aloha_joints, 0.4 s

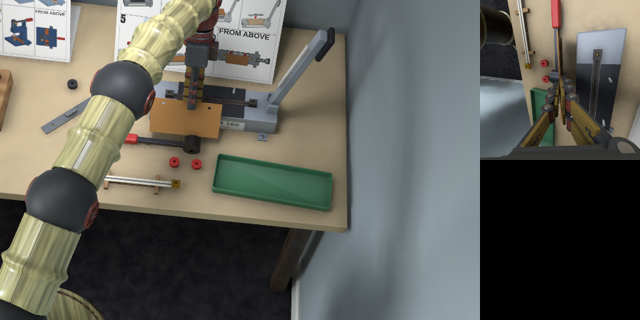R joints 39 65 9 42 -7 85 74, 573 -484 130, -35 14 -93, 86 -33 -38, 1. Torso joints 286. Camera -391 -116 1665, 44 -24 -86, -30 -95 11
[0.685, 1.128, 0.166, 0.726, -0.118, 1.488, 1.283, 0.01, 0.286]

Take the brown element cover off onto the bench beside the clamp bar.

[0.685, 1.123, 0.164, 0.727, -0.119, 1.497, 1.282, 0.00, 0.286]
